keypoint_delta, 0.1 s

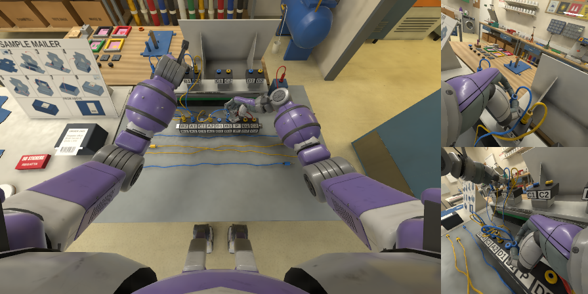R 27 502 395, -66 66 -35, -47 0 88, 2, tips 18 35 107, 19 58 108, 7 45 63, -10 43 55. L -139 389 569, 43 64 64, 82 1 -57, 2, tips 19 -35 107, 18 -59 108, 7 -45 63, -10 -43 56. Base. Head 0 63. Camera 560, 0 89 45, 100 0 0

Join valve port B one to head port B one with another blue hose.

R500508499499500503504501495t503526481i505476482m500500500r500500500 L502507501496501502504502497t502474481i506524482m500500500r500500501 B500500500 E500499
